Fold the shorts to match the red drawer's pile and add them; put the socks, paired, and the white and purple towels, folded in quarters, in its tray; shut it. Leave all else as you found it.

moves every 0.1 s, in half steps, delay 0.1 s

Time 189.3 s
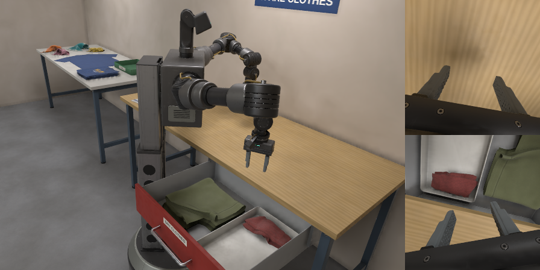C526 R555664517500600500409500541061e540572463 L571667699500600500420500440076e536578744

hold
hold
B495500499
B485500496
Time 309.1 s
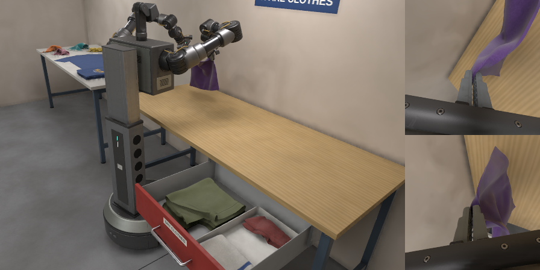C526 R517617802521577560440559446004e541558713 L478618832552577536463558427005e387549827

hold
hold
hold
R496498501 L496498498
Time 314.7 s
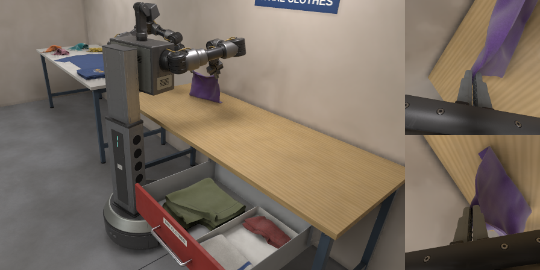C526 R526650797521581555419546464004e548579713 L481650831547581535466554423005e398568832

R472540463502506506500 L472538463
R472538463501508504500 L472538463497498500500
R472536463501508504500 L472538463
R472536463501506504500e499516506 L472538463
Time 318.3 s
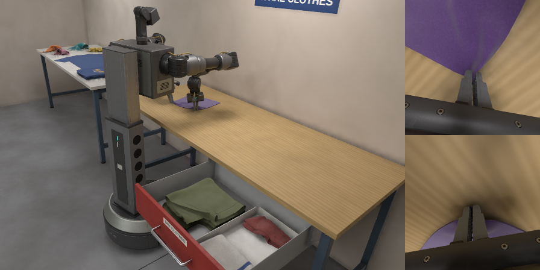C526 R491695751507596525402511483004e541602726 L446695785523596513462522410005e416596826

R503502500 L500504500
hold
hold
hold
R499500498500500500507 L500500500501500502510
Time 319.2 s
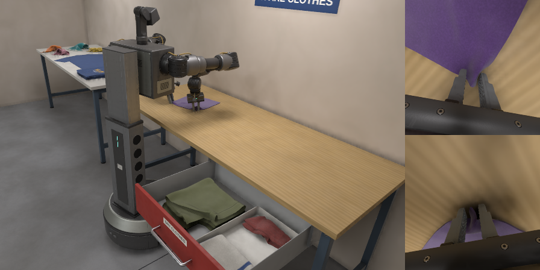C526 R492696750507596525402511484033e541603726 L446695786523596514462523410032e416596826

R498498491500500500511 L488502494498500501513
R500496487 L489500498
R500492490499498498505 L489496498498500501506
R501474494497494500500 L491478502
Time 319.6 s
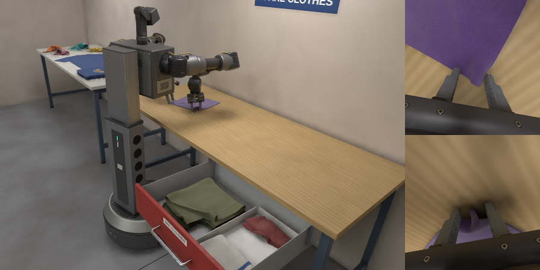C526 R492695748507596525402511483049e542603725 L445695786523596514462522410049e416595826

R503458498496488501506 L495460506500500500506
R506452498496486501500 L498452507
R508456501493484500500 L502454506
R509470508491478502500 L505470506498504504500
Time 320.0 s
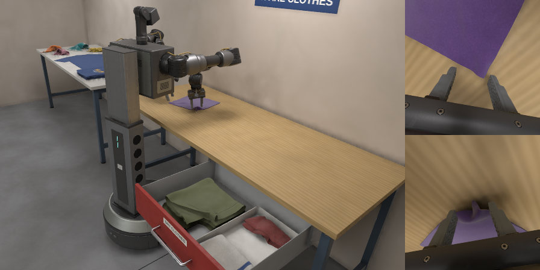C526 R492687748505597523404511475055e543596723 L444687787523596514462522410056e414589827

R510486513490470500504 L510486510494510509504
R514496522490466500500 L518496517491514512500
R520498530490466500500 L525498524491514512500
R525498539490466500500 L535498529491512512500
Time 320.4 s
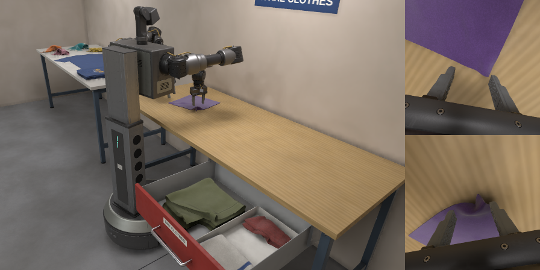C526 R495684751500599516411508454059e546592719 L446684789517598508454515413060e409585829

R529498545490466500505 L543498533493512510504
R533498553490466500500e493488510 L547498539493514510500e503494498
R536498561490464500500 L554500545493514510500
R539498568492464499500 L560498550493512510500
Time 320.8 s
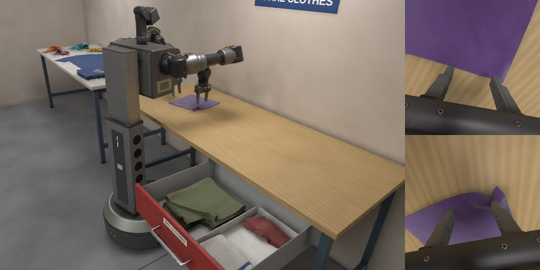C526 R501684761497600509425503434064e546591718 L456683797510600501445507417064e408585830

R539500568492468499500 L559500548493512510500
R527500545494480499500 L540498533
R509500516500492500503 L514500512498502501503
R502498499
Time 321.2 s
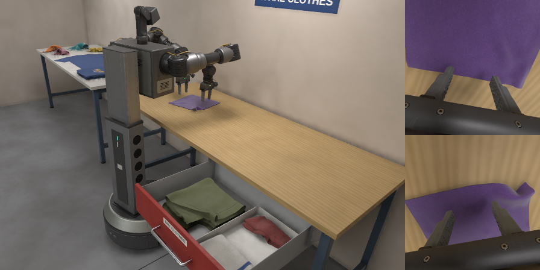C526 R508684773495600502439499421064e542590724 L466684805504600497439499421064e413585827

hold
hold
hold
hold
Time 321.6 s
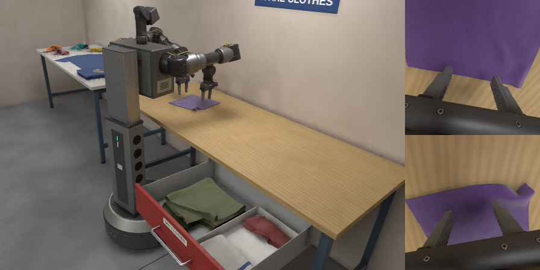C526 R508683772496600504439500421067e542590724 L465683805504600497439500420067e412585827

hold
hold
hold
hold
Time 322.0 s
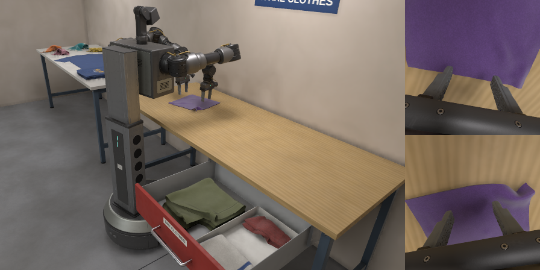C526 R508683772496600504439500421067e542590724 L465683805504600497439500420067e412585827

hold
L500498500
hold
hold
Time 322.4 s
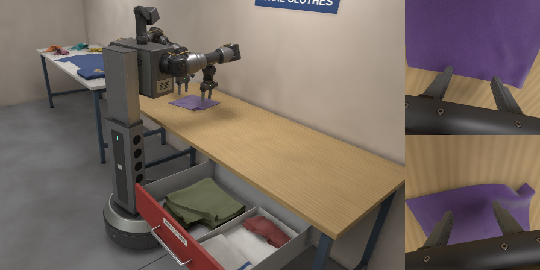C526 R508683772496600504439500421067e542590724 L465683805504600497439500420067e412585827

hold
R504526505498500497500 L499524506502500503500
R508548511496500495500 L497548512504500505500
R508556511494500495500 L497556512505500506500
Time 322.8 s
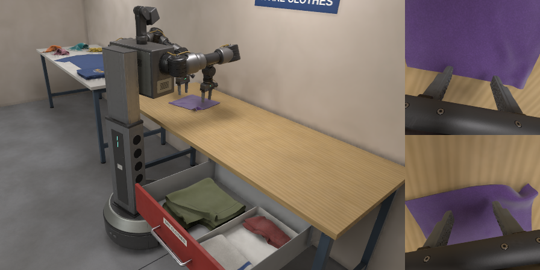C526 R508687773497600503439500421067e542591724 L465686805503600498440500420067e413586827

R507544510496500495500 L498544511504500505500
R502532503 L498532504
R500524500 L497524500
R499518498 L499518498e506506495
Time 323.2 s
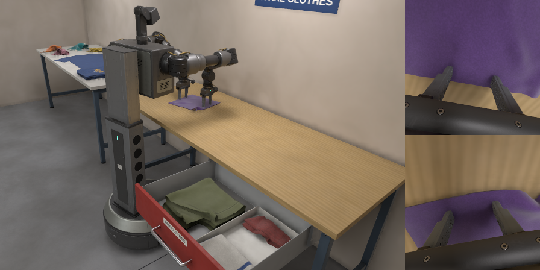C526 R510695774499600500439500421067e539597729 L465695807500600499439499420067e416593826

R500512500499500498497e495502506 L500512500e506502495
Re495498506 L500508500
R500512500 L501510502500500500500
R500510500500500500490 L501508502
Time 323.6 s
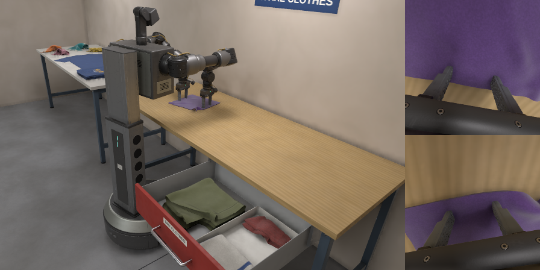C526 R510696774500600500439500421065e538598730 L465696807500600500439500420067e417594826

hold
R502512499500500500509
hold
hold
hold
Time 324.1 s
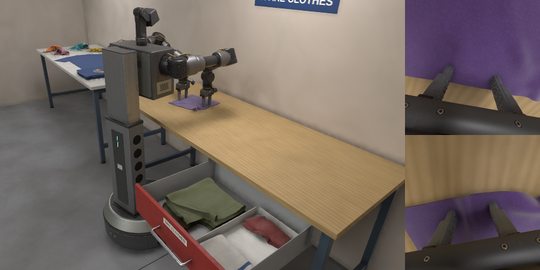C526 R510696774501600500439501420065e538598730 L465696807500600500439500420067e417594826

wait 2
R502512499498500501490 L501508502500500500490
R502512499498500501490
R502510499500500500490
hold
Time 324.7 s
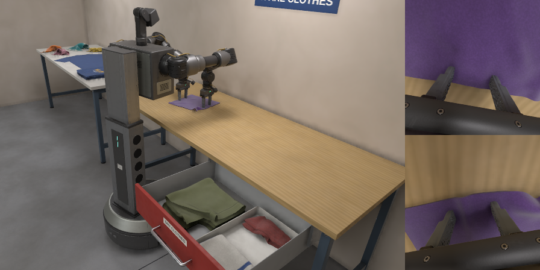C526 R510696774500600500439500420056e538598729 L465696807500600500439500420057e417594826

R502512499500500500490 L500508500500500500490
R502512499498500501490
hold
hold
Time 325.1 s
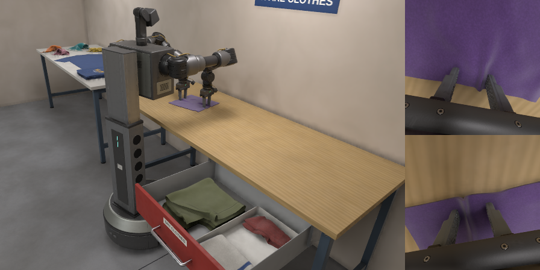C526 R509696774500600500439500420046e538598729 L465696807500600500439500420047e417594826

R503510500500500500490 L501508502500500500490
R503510500500500500490 L501508502500500500490
hold
hold
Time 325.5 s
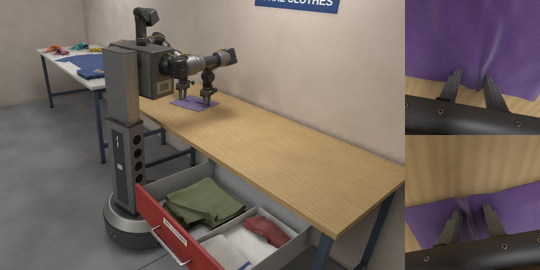C526 R510696774500600500439500420037e538598729 L465696807500600500439500420038e417594826

R502512499500500500490 L500508503498500501490
R502512499500500500490 L500508503498500501490
R502510499498500501490
R503512500498500501497
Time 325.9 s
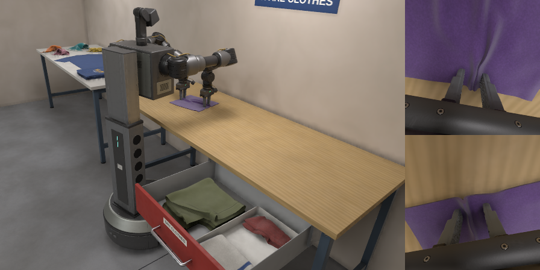C526 R510696774500600501439501420033e538598729 L465696807500600500439500420028e417594826

hold
hold
R502512499500500500490 L501508502501500502490
R502512499500500500490 L501508502501500502490
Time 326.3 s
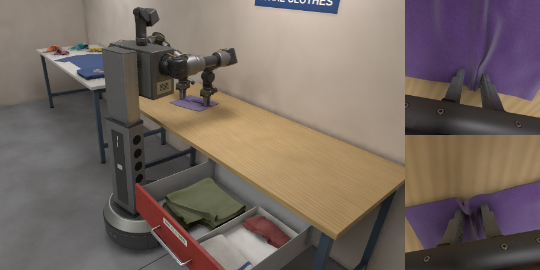C526 R510696774500600500440500420029e538598729 L465696807500600500439500420028e416594826

R502510499500502500490 L500508503500500500494
L500508503500500500503
R503512500498500501490 L500508503500500500491
R503512500498500501490 L498508501500500500490
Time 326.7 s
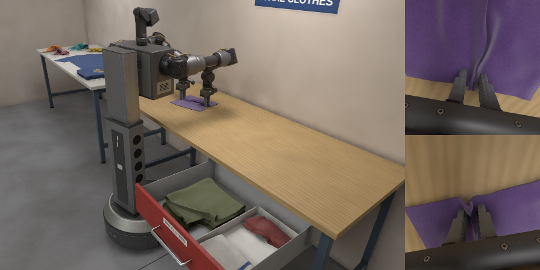C526 R510696774500600501439501421020e539598729 L465696807500600500439500420021e417594826

R502510499500500500490
hold
hold
hold
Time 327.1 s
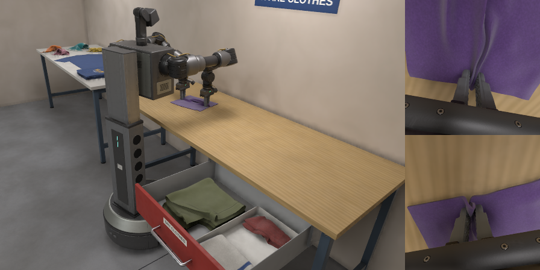C526 R509696774500600501439501421011e539598729 L465696807501600500439501420012e416594826

R503512500497500500494 L500508503498500501494
R503512500497500500494 L500508503498500501494
L501508502501500502494
hold
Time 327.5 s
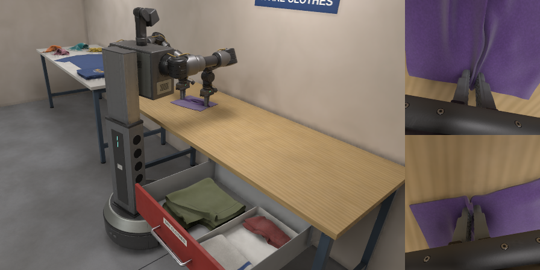C526 R509696774500600500439500420007e538598730 L465696807500600500439500420011e416594826

hold
hold
hold
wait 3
R503492500 L502490503
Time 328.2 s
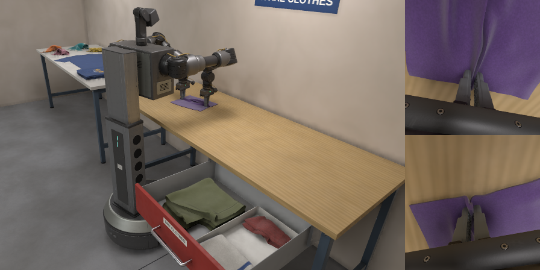C526 R509696774500600500439500420007e538598730 L465696807500600501439501420008e417594825

R503472500 L502470503
R503458500 L502456503
R500450500 L500450500
R500448500 L497450500
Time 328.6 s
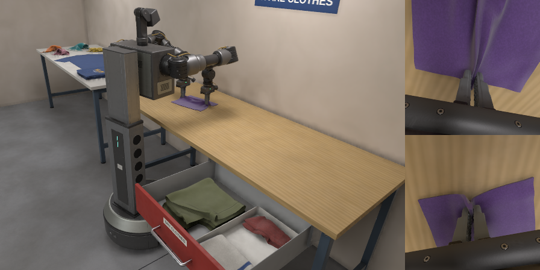C526 R510690775500600500439500421007e539595729 L465690807500600501439500420007e416590826

R501450502 L500450500
R502454503 L501452504
R502452503502500499500e498462491 L502450506500500500500e490460497
R506446508510500493500e500456487 L506446508508500494500e488454494
